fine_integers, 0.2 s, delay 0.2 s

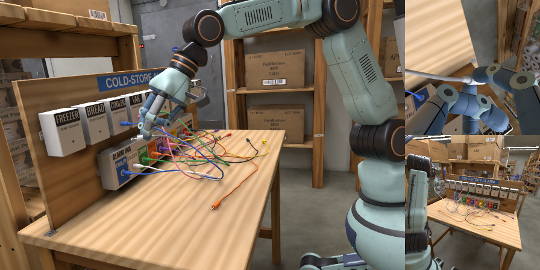R 484 386 234, 43 39 -82, 61 55 58, 17, tips 0 27 100, 11 3 142, -11 2 143. Base. Camera 166 853 371, 37 -89 -26, -93 -36 -8
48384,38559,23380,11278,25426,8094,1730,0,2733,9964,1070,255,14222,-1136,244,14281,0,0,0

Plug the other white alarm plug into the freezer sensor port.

49037,39468,25326,14621,22921,7305,249,0,2724,9970,-437,-15,13381,377,-4,13487,19,1,0
